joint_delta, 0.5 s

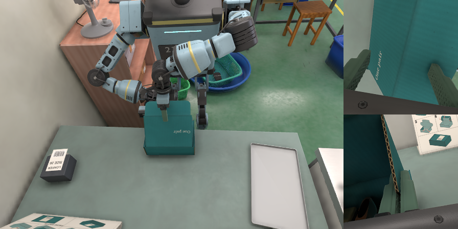R joints 59 45 -100 119 -54 -85 108, 453 -179 458, 100 2 0, 2 -100 -2, 3. L joints 128 -2 -112 88 106 -69 -5, 445 -69 576, 14 0 -99, -99 -2 -14, 84. Torso joints 481. Base. Camera 997 65 1280, -60 -12 -79, -8 99 -9

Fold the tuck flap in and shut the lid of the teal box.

R502501502506504500497502 L460484454487458551513486 B500500500
